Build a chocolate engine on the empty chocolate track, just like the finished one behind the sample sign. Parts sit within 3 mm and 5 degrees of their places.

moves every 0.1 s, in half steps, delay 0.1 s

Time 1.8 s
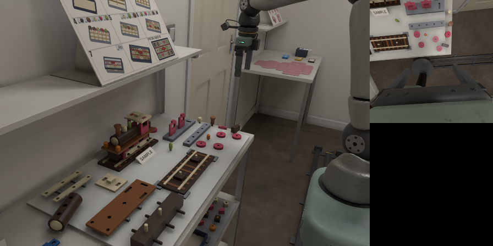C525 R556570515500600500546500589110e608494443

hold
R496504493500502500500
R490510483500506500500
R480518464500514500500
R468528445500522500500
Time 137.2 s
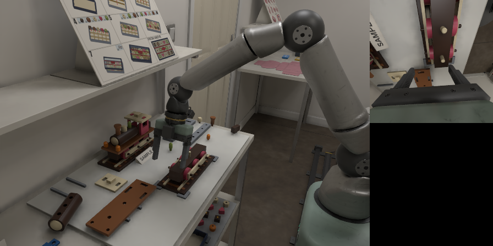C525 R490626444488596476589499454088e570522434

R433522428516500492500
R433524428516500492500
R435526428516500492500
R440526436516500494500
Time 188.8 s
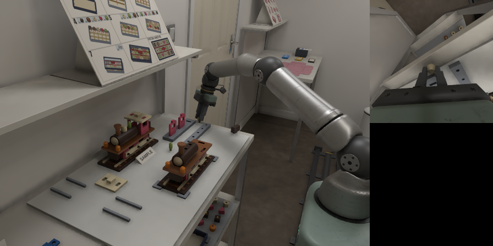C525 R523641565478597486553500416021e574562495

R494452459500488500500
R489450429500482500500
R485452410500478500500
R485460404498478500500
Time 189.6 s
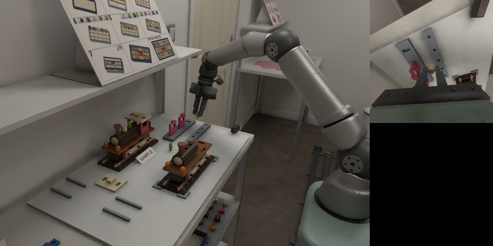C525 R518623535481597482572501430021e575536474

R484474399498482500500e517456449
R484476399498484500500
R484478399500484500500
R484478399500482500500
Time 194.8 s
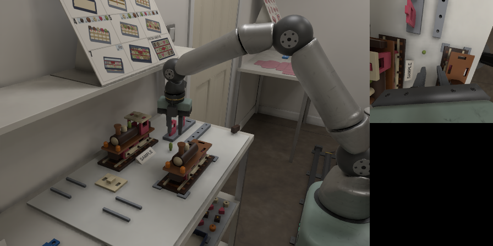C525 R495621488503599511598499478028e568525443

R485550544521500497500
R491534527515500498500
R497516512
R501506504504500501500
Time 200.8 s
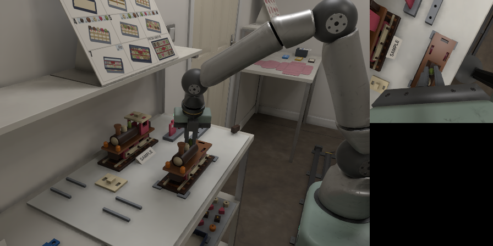C525 R509616464499596526600500504013e584513427

hold
R500500500
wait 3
R500494498
R500484498
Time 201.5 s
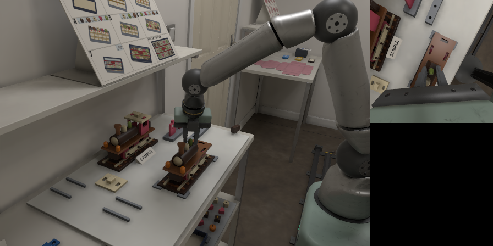C525 R509616464499596526600500504023e584513427

R501470496
R504462499500498502500
R522470526496488501500
R543484560492480498500
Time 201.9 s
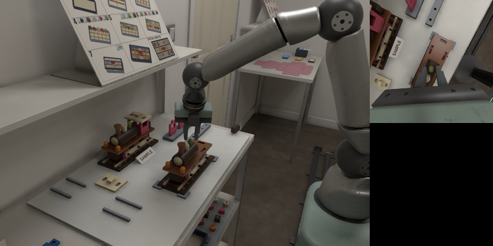C525 R509611463498597526600500505023e587512427

R554502581490476498500
R558514584490476500535
R559522587492476498500
R560524589492476498500
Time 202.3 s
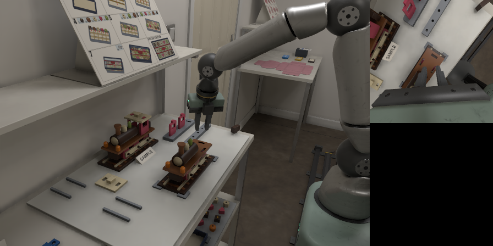C525 R518610477496598520598500520023e594510432

R560526589492478498500
R559528589492478498500
R557530586493478496500
R559530587495478497500
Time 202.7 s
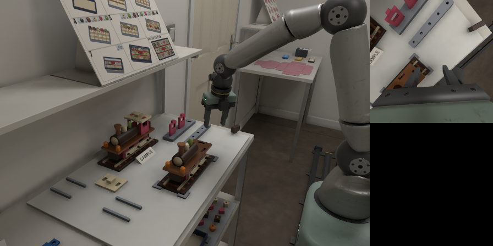C525 R533616498494599512592501538058e595511440

R561532587495478497500
R559534587495478497500
R557536586493478494500
R558536584493476494500
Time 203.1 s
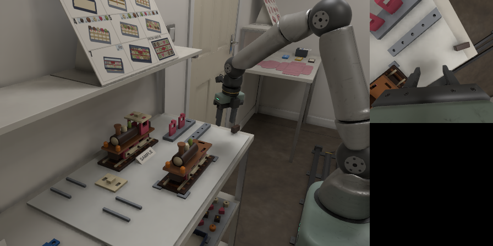C525 R546623518495600506585501553058e593515452

R553536577495476497500e506530569
R549532568495480497500
R535524550497484495500
R519518531499488498500
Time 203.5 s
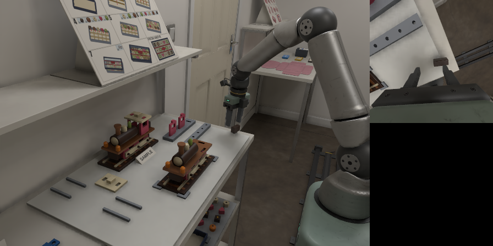C525 R557630533498600501575501566058e593521467

R509508513
hold
R500500500
hold
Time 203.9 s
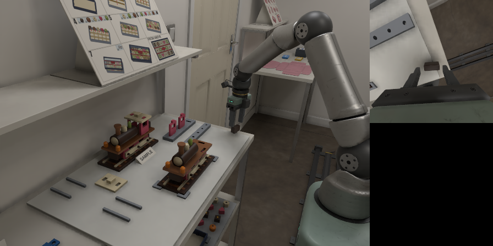C525 R561633539499600500571501571058e593524471

R500500500
hold
hold
R500512500500500498500
R502522500500502498500
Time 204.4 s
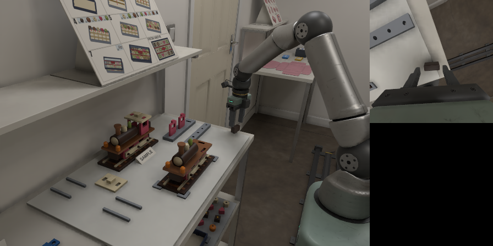C525 R561633539499600500571500571058e593524471

R502530500
R502530500
R500522500
R500510500
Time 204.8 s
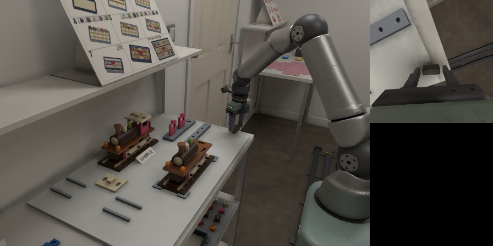C525 R561639539500600500571500570058e592526473

R500504500
hold
hold
R500500500500500500479
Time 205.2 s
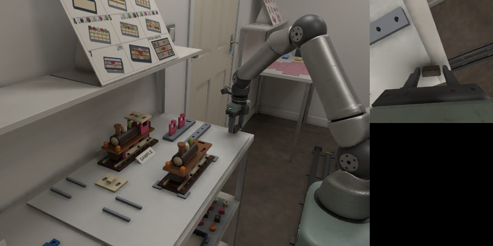C525 R561640539500600500571500570058e591526474

hold
hold
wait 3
R500492500
R500484500
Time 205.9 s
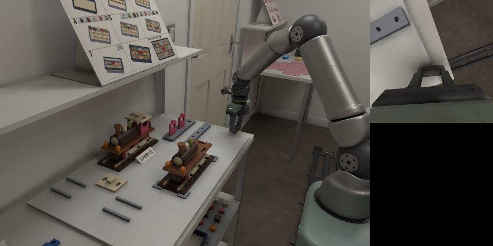C525 R561640539500600500571500570043e591526474

R499472498500502500500
R494462492500506500500
R484456480500518500500
R473458467500530500500
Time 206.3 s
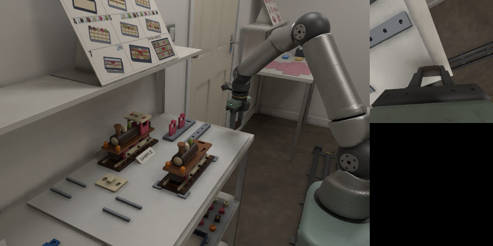C525 R561635538500600500573500568043e592524471

R466464455500536500500
R461470449498536500500
R458476444498536500500
R457478442500536500500
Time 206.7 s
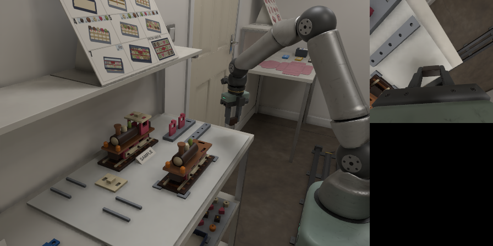C525 R554626529500600500588500548043e591520462

R454480437500534500500
R452482437500534500500
R450486436500536500500
R450486434500536500500
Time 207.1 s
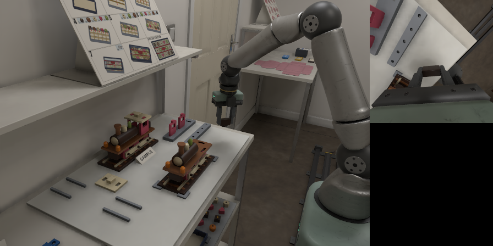C525 R545623517500600500596500526043e589516453

R452488435498536500500
R452492435498536500500
R452496437500534500500
R455498440500534500500
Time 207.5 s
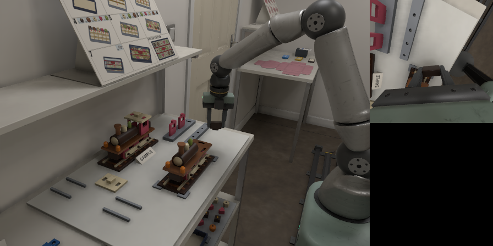C525 R533620501500600500600500495043e587515445

R460502445500536500500
R462506452500536500500
R468510461500532500500
R477510470500528500500
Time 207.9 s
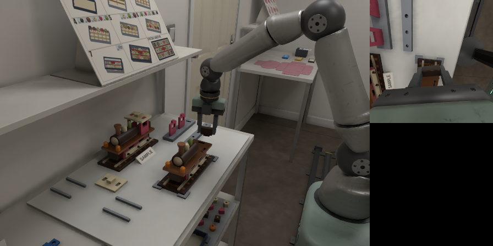C525 R524620489500600500595500469043e584515440

R486508482500520500500
R492506490500512500500
hold
hold
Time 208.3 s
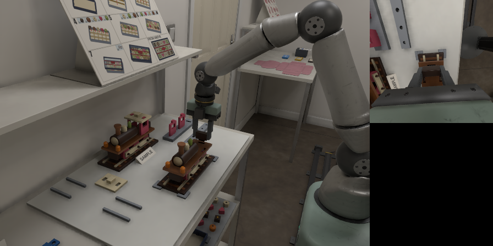C525 R520622484501600500589500454043e581516438

hold
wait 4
R500504500500502500500
R500506502
R500508502
